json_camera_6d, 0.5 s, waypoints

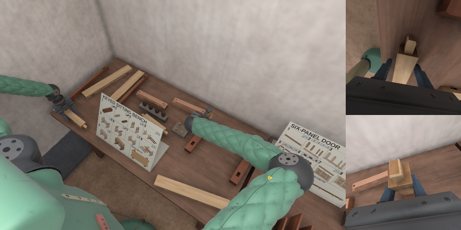R 193 18 1226, 46 -12 88, 79 51 -34, 40. L -656 2 1402, 21 66 72, 62 -66 43, 60. Base. Camera 1193, -1 -55 -83
{"right": {"position": [0.193, 0.018, 1.226], "rotation": [0.409, -0.850, -0.333, 0.788, 0.513, -0.341], "gripper": 0.040}, "left": {"position": [-0.656, 0.002, 1.402], "rotation": [-0.759, -0.350, 0.548, 0.615, -0.661, 0.430], "gripper": 0.060}, "base": [0.000, 0.000, 0.000]}

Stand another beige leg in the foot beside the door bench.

{"right": {"position": [0.193, 0.019, 1.227], "rotation": [0.407, -0.850, -0.334, 0.788, 0.512, -0.342], "gripper": 0.056}, "left": {"position": [-0.657, 0.002, 1.402], "rotation": [-0.761, -0.354, 0.543, 0.615, -0.660, 0.432], "gripper": 0.000}, "base": [0.000, 0.000, 0.000]}
